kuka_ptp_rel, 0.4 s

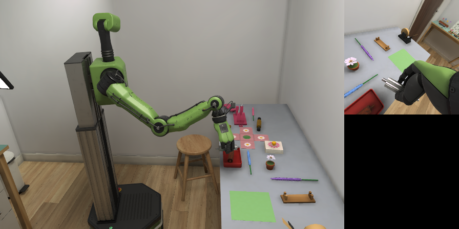R joints 48 26 71 -107 66, 617 -415 153, 8 27 -96, 16 -95 -26, 19, tips 16 28 124, 24 63 125, 4 61 126, -11 43 56. Torso joints 681. Base. Camera 360 -1510 872, 1 90 -43, 100 -4 -6

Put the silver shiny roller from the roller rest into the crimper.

PTP_REL {A1 -0.03, A2 -0.04, A3 0.05, A4 -0.02, A5 0.04}
GRIP(3.8)
SET_thumb({thumb_x -1.5, thumb_y 0.1, thumb_z 1.0})
SET_base({forward 26.0, left 2.9, turn_left 13.26})
